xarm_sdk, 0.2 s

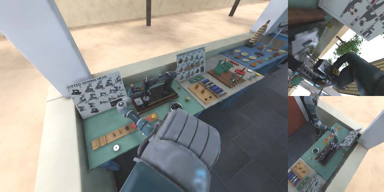R 426 -531 182, -50 -87 1, 87 -50 -8, 14, tips 13 30 123, 24 54 124, 6 64 126, -10 43 56, -22 42 51. Base. Head -57 50. Camera 96 -70 796, 35 -53 -77, -84 -55 0
arm.set_servo_cartesian([425.6, -530.7, 182.0, -84.1, 85.6, 156.1])
arm.set_gripper_position(125)
arm.move_thumb(12.9, 29.7, 123.2)
arm.move_index(24.4, 54.1, 124.4)
arm.move_middle(6.3, 63.5, 125.7)
arm.move_ring(-10.4, 43.1, 55.5)
arm.move_little(-21.9, 41.8, 50.6)
base.move(0.0, 0.0, 0.0)
head.move(-56.7, 50.1)

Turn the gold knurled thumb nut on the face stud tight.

arm.set_servo_cartesian([425.6, -530.0, 185.0, -85.3, 87.3, 154.9])
arm.set_gripper_position(0)
arm.move_thumb(18.0, 58.6, 111.3)
arm.move_index(21.5, 44.1, 120.3)
arm.move_middle(5.3, 42.6, 115.7)
arm.move_ring(-10.6, 43.5, 55.3)
arm.move_little(-21.5, 41.7, 50.6)
base.move(0.0, 0.1, 0.0)
